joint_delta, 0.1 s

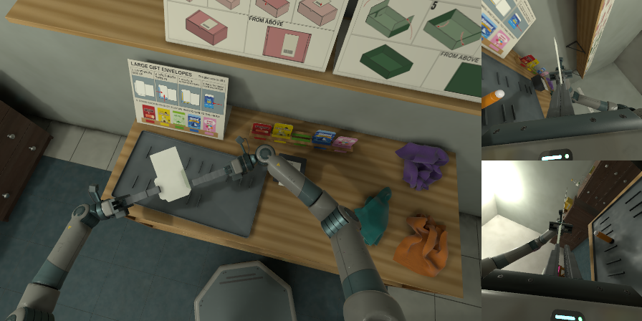R joints 39 17 -49 80 -61 62 -9, 563 120 225, -22 97 -11, 34 -3 -94, 12. L joints 19 55 -39 85 -17 63 139, 550 258 225, 22 -97 11, -34 3 94, 0. Torso joints 820. Base. Camera 283 6 1131, 35 -5 -93, -12 -99 1

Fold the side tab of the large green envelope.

R462509490531487479489500 L500500500498500502500500 B500500500
